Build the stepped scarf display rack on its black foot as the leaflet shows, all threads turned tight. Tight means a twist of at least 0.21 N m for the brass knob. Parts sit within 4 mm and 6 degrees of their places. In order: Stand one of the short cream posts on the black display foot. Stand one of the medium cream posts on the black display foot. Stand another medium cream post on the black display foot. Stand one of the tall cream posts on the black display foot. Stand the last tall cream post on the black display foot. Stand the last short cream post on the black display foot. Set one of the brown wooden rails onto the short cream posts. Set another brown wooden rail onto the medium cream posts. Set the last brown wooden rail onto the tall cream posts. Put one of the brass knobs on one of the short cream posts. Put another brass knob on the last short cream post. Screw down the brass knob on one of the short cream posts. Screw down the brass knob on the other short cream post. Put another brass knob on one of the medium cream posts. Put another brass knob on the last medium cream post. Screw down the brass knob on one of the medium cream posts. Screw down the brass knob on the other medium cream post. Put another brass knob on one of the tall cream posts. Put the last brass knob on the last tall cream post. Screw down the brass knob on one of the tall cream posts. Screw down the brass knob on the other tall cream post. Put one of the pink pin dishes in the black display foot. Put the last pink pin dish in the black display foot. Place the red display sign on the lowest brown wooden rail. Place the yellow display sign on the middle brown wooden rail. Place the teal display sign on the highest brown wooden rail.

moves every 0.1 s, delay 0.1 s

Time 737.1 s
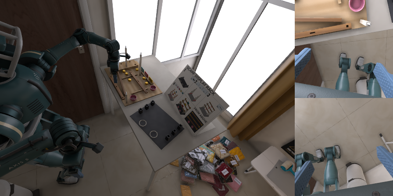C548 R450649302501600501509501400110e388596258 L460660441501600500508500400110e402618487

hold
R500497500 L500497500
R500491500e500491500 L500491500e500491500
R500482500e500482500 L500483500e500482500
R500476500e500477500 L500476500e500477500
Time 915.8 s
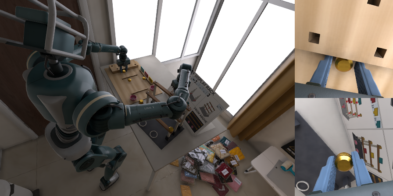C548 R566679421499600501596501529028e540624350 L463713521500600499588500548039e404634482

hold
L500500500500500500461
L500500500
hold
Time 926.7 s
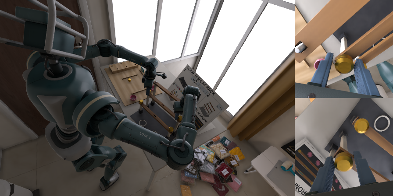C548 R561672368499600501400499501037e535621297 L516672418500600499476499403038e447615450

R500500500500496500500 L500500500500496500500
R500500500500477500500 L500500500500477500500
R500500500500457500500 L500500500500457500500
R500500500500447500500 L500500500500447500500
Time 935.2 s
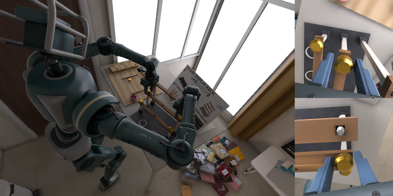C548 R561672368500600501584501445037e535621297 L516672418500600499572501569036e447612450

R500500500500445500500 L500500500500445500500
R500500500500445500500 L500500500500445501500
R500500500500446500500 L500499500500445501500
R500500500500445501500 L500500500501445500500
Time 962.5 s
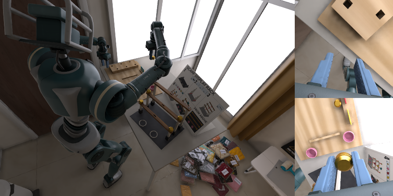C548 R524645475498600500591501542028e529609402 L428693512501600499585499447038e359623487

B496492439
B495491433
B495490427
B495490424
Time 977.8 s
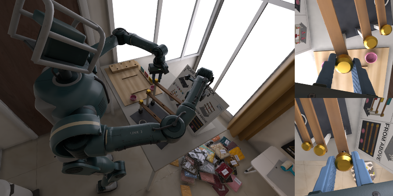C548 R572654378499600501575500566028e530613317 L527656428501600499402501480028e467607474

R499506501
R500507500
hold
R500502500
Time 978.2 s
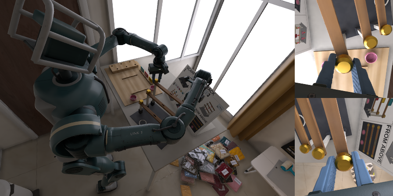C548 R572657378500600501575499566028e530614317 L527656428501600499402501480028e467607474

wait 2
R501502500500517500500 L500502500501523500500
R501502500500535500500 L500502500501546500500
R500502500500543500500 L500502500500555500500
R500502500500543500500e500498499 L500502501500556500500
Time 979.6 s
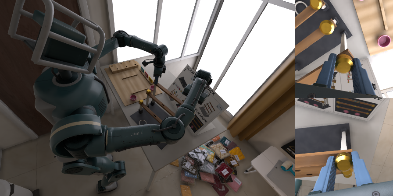C548 R572657378500600501569501428028e530616317 L527656428501600500521500598028e468611474

R500502500500543500500 L501502500500556500500
R500502500500543501500 L501502500500556500500
R500501500501543501500 L500502500500556500500
R500501500501543500500 L500502500500557500500
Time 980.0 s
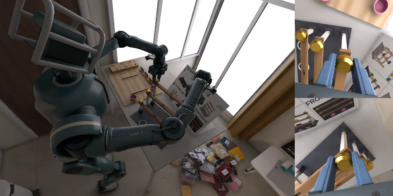C548 R572657378500600501513501401028e530616317 L527656428501600500586499551028e468612474

R500501501500543500500e500499501 L500502500500556500500
R500501501500543500500 L500502500500556500500
R500501500501542500500 L500502500500556500500
R500501500501542500500 L500502500500556501500e500500500
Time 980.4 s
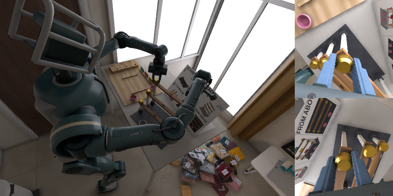C548 R572657378500600501451501413028e530616317 L527656428501600500596499471028e468613474

R500501500500542500500 L500502500500556501500
R500501501500543500500 L500502500500556500500
R500501501500542500500e500499501 L500502500500556500500
R500501500500542500500 L500502500500556501500
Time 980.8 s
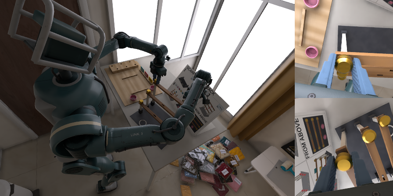C548 R572657378500600501409500459028e531617317 L527656428501600500543499410028e468614474

R501501500501542500500 L500502500500556501500
R501501500501540500510 L500502500500552500510
R500501500500525500509 L500502500500533500509
R500501500500509500500 L500501501500513500500
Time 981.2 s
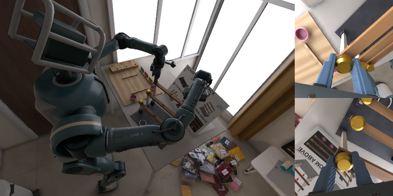C548 R572657378500600502402499520032e531617317 L527656428501600500465500406030e468615474

hold
R500500500500496500500 L500500500500496500500
R500500500500477500500 L500500500500477500500
R500500500500456500500e500496500 L500500500500457500500e500495500
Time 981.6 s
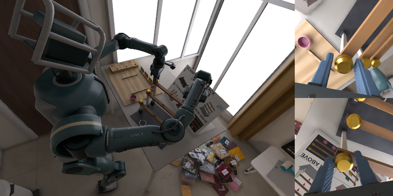C548 R572657378500600502403499526037e531618317 L527657428501600500456500410037e468615474

R500500500500447500500 L500500500500447500500
R500500500500446500500 L500500500500445500500
R500500500500445500500 L500500500499445500500
R500500500500445500500e500496499 L500500500499445500500
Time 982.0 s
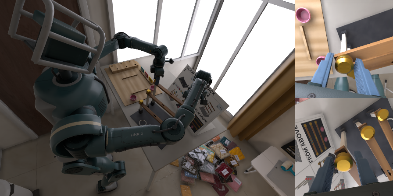C548 R572657378500600502410500455037e531617317 L527657428501600500527500404037e468614474

R500500500500445500500 L500500500500445500500
R501499500500445500500 L500500500500445500500
R500500500500445500500 L500500500500445500500e501496499
R500501500500445500500 L500500500500445500500
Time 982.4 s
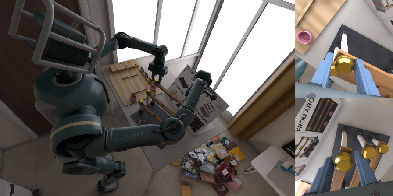C548 R572657378500600502472501404037e531616317 L527657428501600500589499454037e468614474

R500501500500445500500 L500500500500445500500
R500500500500445500500 L500500500500445500500
R500500500500445500500e500498500 L500500500500445500500
R500500500499445500500 L500500500500445500500e499495500
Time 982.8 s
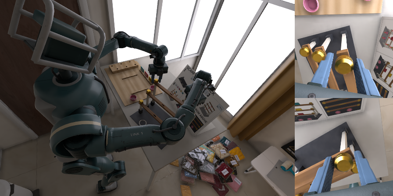C548 R572657378499600502551502414037e531616316 L527657428500600500594500533037e468613474

R500499500500446500500 L500500500500446500500
R500500500500445500500 L500500500500445500500
R500501499500445500500e500497498 L500500500500445500500
R500500500500445500500 L500500500500445500500
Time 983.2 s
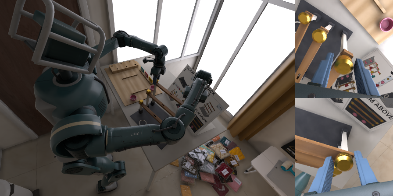C548 R572657378499600502598501479037e531616317 L527657428500600500539500592037e468611474

R500499500500445500500 L500500500500445500500
R500500500500445500500 L500500500500445500500
R500500500500445500500 L500500500500445500500
R500500500500445500500 L500500500500445500500
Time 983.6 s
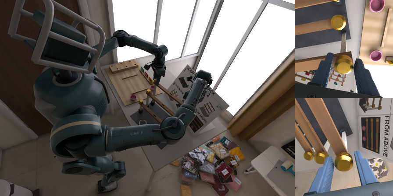C548 R572657378499600502582500558037e531615316 L527656428501600499460501591037e467610474

R500501500500445500500e500497500 L500500500500445500500
R500501500500445500500 L500500500500445500500e500494499
R500499500500446500500 L500500500500446500500
R500499500500445500500 L500500500500446500500
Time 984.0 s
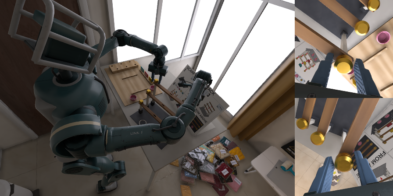C548 R572658378499600501513499599037e530614316 L527657428501600499405501532037e467609474

R500500500500445500500 L500501500500445500500
R500500500500449500500 L500500500500448500500
R500500500501468500500 L500500500500468500500
hold
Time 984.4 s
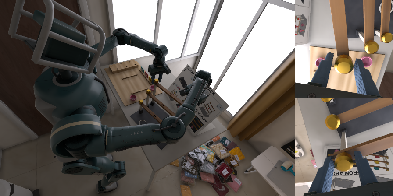C548 R572657378499600501438499578037e530615317 L527657428501600500411501454037e467608474

L500500500
R500500500500500500463 L500500500500500500463
hold
hold
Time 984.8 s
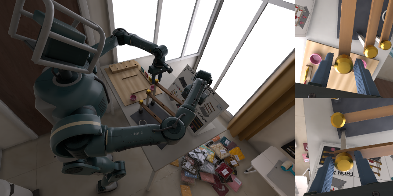C548 R572657378499600502430498572034e531615316 L527657428501600500416501446036e467608474

hold
hold
hold
R500500500500523500500e500498500 L500500500500523500500
R500500500500546500500 L500500500500546500500e500500500
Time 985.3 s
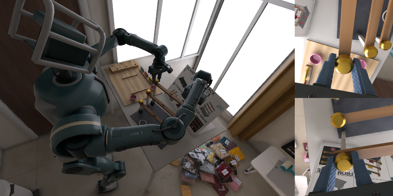C548 R572657378499600502430498572028e531615316 L527657428501600500416501446028e467608474

R500500500500555500500 L500500500500554500500
R500500500500554500500 L500500500500554500500
R500500500500554500500e500498500 L500500500500555500500
R500500500499555500500 L500500500500555500500
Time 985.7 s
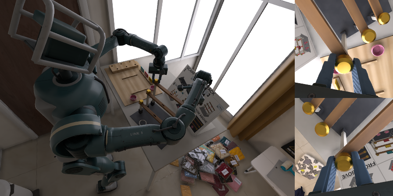C548 R572657378500600502497498600028e531615316 L527657428501600500401501516028e467608474

R500500500500555500500 L500500500500555500500
R500500500500555500500 L500500500500555500500
R500500500500555501500 L500500500500555500500
R499500500500555501500e500499501 L500500500500555500500
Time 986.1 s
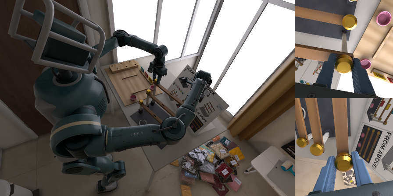C548 R572657378500600502571499570028e531615316 L527657428501600499445501584028e467610474

R499500500500555500500 L499500500500555500500
R499500500500555500500 L499499500500555500500
R500500500500555501500 L500499500500555500500
R500500500500555501500e500499501 L500499500500555500500e499499500
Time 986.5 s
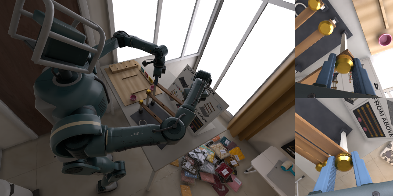C548 R572657378500600501600500495028e531615316 L527657428501600499524501597028e468612474

R499500500500555500500 L500499500500555500500
R499500500501555500500 L500499500500554500500
R500500500501555500500 L500499500500555500500
R500500501501555500500e500499500 L500499500500555499500
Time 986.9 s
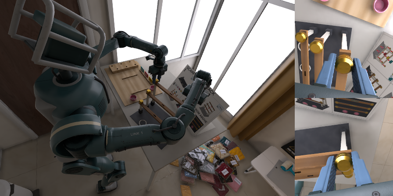C548 R572657378500600501565501424028e531616316 L527657428500600499587500549028e468612474

R500500501501555500500 L500499500500555499500
R500500501501555500500 L500499500500556500500
R500500501501555500500 L500499500500556500500
R500500501501555500500 L500499500500555500500
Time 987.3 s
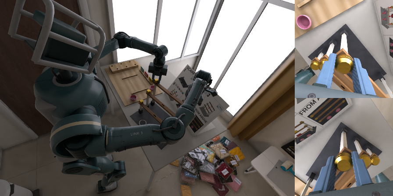C548 R572657378499600501488501401028e530616317 L527657428500600500595500469028e468613474

R500500501501555500500e500500499 L500499500500555500500
R500499500501555499500 L500499500500555500500e501498499
R500499500500556499500 L500499500500555500500
R500499500500555499500 L500499500500555500500
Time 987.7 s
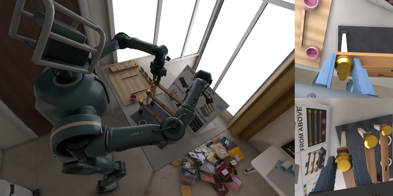C548 R572657378499600501419500441028e530616317 L527657428500600500541500409028e468614474

R500499500500555499500 L500499500500555500500
R500499500500551500510e499500498 L500499500500551500510
R500499500500532500509 L500499500500532500508
R500500500500512499500 L499500500500512500500
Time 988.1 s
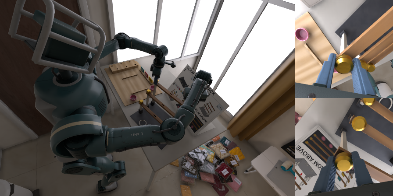C548 R572657378499600502401499517033e531617317 L527657428500600500464500407031e468614474

hold
R500501499500496500500 L500500500500496500500
R500500499500477500500 L500500500500477500500
R500500500500457500500 L500500500500456500500
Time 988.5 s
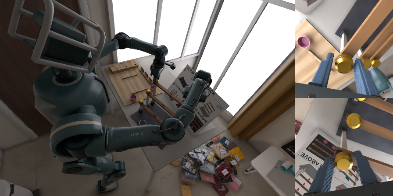C548 R572657378500600502403499525038e531617317 L527657428501600500456500410036e468614474

R500500500500447500500 L500500500500447500500
R500500500499445500500 L500500500500446500500
R500500500499445500500e499497500 L500500500500445500500
R500500500500445500500 L500500500500445500500e498496501
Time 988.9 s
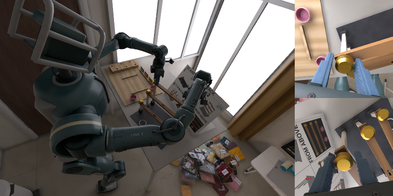C548 R572657378500600501411500455037e531617317 L527657428501600500526500404036e468614474

R500500500500445500500 L500500500500445500500
R500499500500445500500 L500499500500445500500
R500500500500445501500 L500500500500445500500
R500500500500446500500e501496501 L500500500500445500500
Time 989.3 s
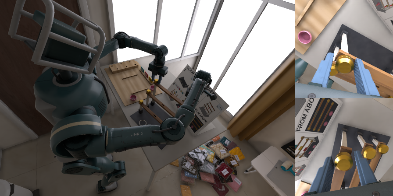C548 R572657378500600502472501404037e531616316 L527657428500600500589500454036e468613474

R500500500500445500500 L500500500500445500500
R500500500500445500500 L500500500500445499500
R500500500500445500500 L500500500500445499500e498494501
R500500500500445500500 L500500500500446500500
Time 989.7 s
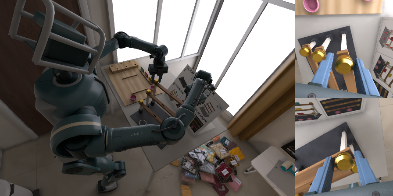C548 R572657378499600502552502414037e531616316 L527657428501600500594499534036e468613474

R500500500500445500500 L500500500500445500500
R500501500500445500500e500496499 L500500500500445500500
R500500500500445500500 L500500500500445500500
R500499499500445500500 L500500500500445500500
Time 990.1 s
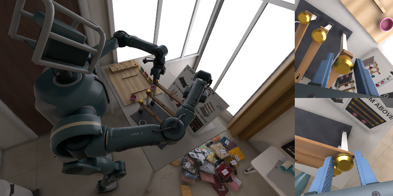C548 R572658378499600502598501479037e531615316 L527657428501600500539500592036e468611474

R500500500500445500500 L500500500500445500500
R500500500500445500500 L500500500500445500500
R500500500500446499500 L500500500500446500500
R500500500500445499500 L500500500500445500500
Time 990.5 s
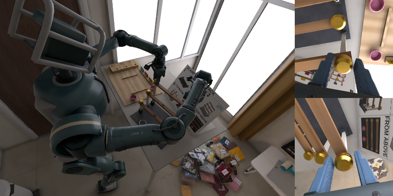C548 R572657378499600502582500558037e531615316 L527657428501600500459501591036e468610474

R500500500500445500500e500495500 L500500500500445500500
R500500500500445500500 L500500500500445500500e500495499
R500500500500445500500 L500500500500445500500
R500500500500445500500 L500500500500445500500
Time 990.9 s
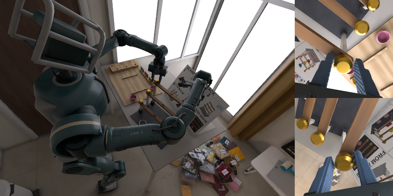C548 R572657378499600502513498599037e531614316 L527657428501600500405501532036e467609474

R500500500500446500500 L500500500500446500500
R500500500500449500500 L500500500500449500500
R500500500500468500500 L500500500500468500500
R500500500500489500500 L500500500500488500500
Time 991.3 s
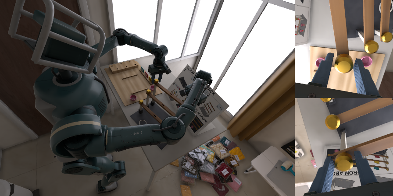C548 R572657378499600501438498578037e531615316 L527657428501600500411500455036e467608474

R500500500500498500500
R500500500500500500463 L500500500500500500464
L500500500500501500500
hold
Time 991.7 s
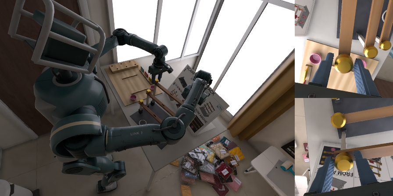C548 R572657378499600501430499572037e531615316 L527657428501600500416500445035e467608474

hold
hold
hold
hold
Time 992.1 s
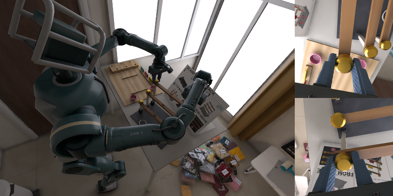C548 R572657378499600501430499572029e531615316 L527657428501600500416500446028e467608474

hold
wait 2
R500500500500523500500e500497500 L500500500500523500500
R500500500500546500500 L500500500500546500500e500500500
R500500500500554500500 L500500500500554500500
